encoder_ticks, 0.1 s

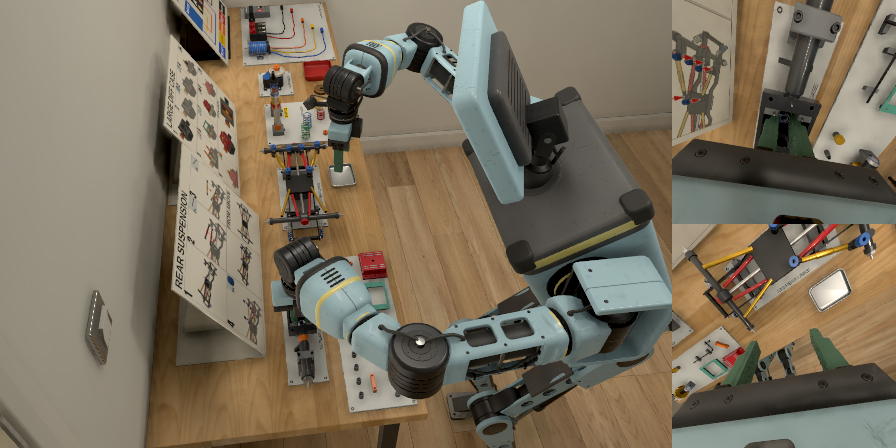R joints 145 66 -99 114 -76 98 -112, 449 -332 174, 1 0 -100, -33 -95 0, 70. L joints 121 13 -92 73 -90 87 -29, 585 45 45, 0 0 -100, -100 -2 0, 15. Torso joints 346. Base. Camera 604 795 1147, -8 -68 -73, -99 12 0
3698,2793,925,3349,1183,3157,775,70,3421,2195,997,2879,1026,3041,1718,15,346,0,0,2048

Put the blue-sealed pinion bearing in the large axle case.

3697,2793,925,3349,1183,3157,775,70,3419,2195,997,2878,1025,3038,1717,10,346,0,0,2048
